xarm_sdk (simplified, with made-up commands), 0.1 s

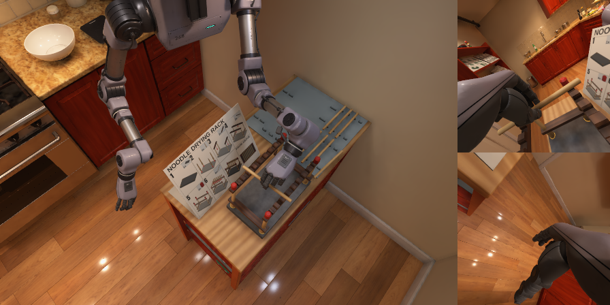R 299 -495 46, -40 -46 -79, 91 -8 -41, 96, tips 15 -12 123, 26 105 124, 5 106 125, -16 106 122, -40 102 103. L 621 -7 268, 10 -31 -95, -35 88 -32, 6, tips 15 -37 124, 21 -58 126, 5 -59 125, -12 -43 56, -28 -40 50. Base. Camera 934 -335 1204, -44 25 -86, 48 88 0
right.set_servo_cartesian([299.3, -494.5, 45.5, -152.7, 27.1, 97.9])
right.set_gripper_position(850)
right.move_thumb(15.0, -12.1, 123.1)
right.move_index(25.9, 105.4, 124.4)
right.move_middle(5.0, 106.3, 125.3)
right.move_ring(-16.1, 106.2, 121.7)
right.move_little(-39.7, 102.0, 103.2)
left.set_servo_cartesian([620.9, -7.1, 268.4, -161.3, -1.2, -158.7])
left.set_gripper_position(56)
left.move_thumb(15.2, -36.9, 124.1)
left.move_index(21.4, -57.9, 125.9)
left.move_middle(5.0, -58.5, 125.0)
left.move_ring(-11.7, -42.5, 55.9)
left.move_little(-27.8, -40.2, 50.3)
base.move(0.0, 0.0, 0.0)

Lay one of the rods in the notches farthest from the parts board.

right.set_servo_cartesian([299.4, -494.6, 45.6, -152.8, 27.0, 97.9])
left.set_servo_cartesian([624.3, -34.0, 260.4, -160.3, 0.1, -161.3])
left.set_gripper_position(0)
left.move_thumb(18.6, -57.0, 116.0)
left.move_index(20.6, -44.4, 120.5)
left.move_middle(5.0, -50.7, 121.7)
left.move_ring(-11.6, -42.6, 55.9)
left.move_little(-27.6, -40.3, 50.3)
base.move(0.0, -0.1, 0.0)
